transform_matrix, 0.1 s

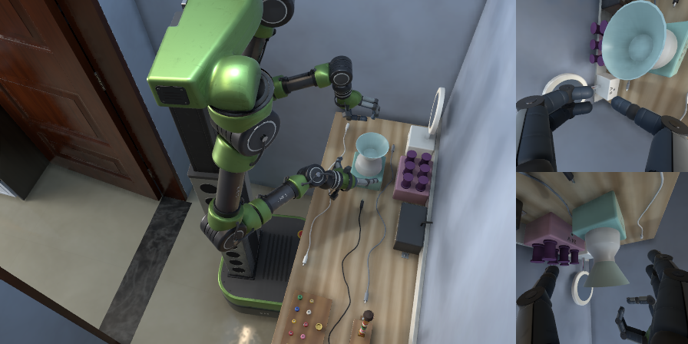R 360 53 997, 38 70 -60, -88 47 0, 126, tips 0 -73 146, 12 72 147, -12 72 147. L 397 222 1089, 74 -10 -67, -66 9 -74, 23, tips 0 20 129, 12 -19 131, -12 -19 131. Base. Camera 282 -830 2318, -17 53 -83, 98 16 -10
right matrix: -0.282 -0.881 0.380 0.360 -0.528 0.473 0.705 0.053 -0.801 -0.002 -0.599 0.997; gripper: 0.126; thumb: 0.000 -0.073 0.146; index: 0.012 0.072 0.147; middle: -0.012 0.072 0.147
left matrix: -0.137 -0.662 0.737 0.397 -0.991 0.090 -0.104 0.222 0.003 -0.744 -0.668 1.089; gripper: 0.023; thumb: 0.000 0.020 0.129; index: 0.012 -0.019 0.131; middle: -0.012 -0.019 0.131
base: 0.000 0.000 0.000

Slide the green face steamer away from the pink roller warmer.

right matrix: -0.278 -0.885 0.374 0.378 -0.531 0.466 0.708 0.090 -0.800 -0.002 -0.600 0.968; gripper: 0.122; thumb: 0.000 -0.070 0.146; index: 0.012 0.070 0.147; middle: -0.012 0.070 0.147
left matrix: -0.137 -0.662 0.737 0.397 -0.991 0.089 -0.104 0.222 0.003 -0.744 -0.668 1.089; thumb: 0.000 0.020 0.130; index: 0.012 -0.020 0.131; middle: -0.012 -0.020 0.131
